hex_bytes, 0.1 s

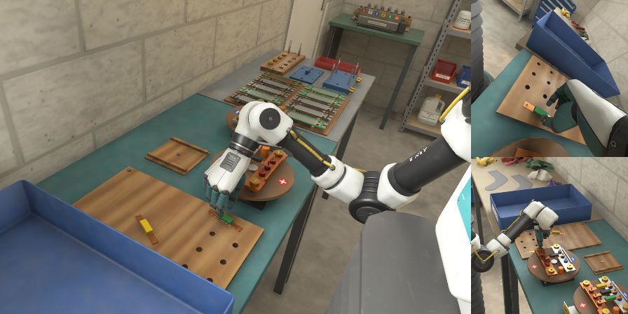R 44 559 603, 0 100 0, -57 0 -82, 10, tips 15 29 124, 15 65 126, 6 43 74, -10 40 66, -21 39 60. Base. Camera 598, 7 56 82, 99 -12 0

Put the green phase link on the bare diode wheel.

8137F7847800800800E34800800800800800800800800800800800800800800800800800800
